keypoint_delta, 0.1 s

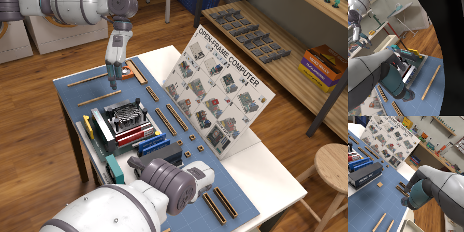R 99 744 385, 0 100 1, 73 -1 68, 8, tips 21 38 153, 23 79 155, 8 55 93. L -149 786 876, 0 100 0, 2 0 100, 53, tips 22 -7 154, 22 -106 155, 9 -55 93. Camera 926, 6 75 66, 100 -8 0

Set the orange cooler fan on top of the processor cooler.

R500500500504500503497500497t500500500i499500500m500500500 L505501569486500495515500507t500497500i500501500m500500500
